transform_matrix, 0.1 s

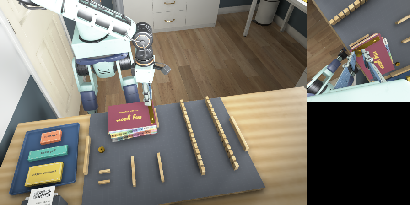R 401 204 128, 0 0 -100, 96 -29 0, 24. Base. Camera 1020 153 745, -69 8 -72, 16 99 -5
matrix: 0.294 0.956 0.002 0.401 0.956 -0.294 -0.002 0.204 -0.001 0.002 -1.000 0.128; gripper: 0.024
base: 0.000 0.000 0.000

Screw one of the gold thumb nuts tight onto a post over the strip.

matrix: 0.290 0.957 -0.005 0.395 0.957 -0.290 0.006 0.211 0.004 -0.007 -1.000 0.119; gripper: 0.000
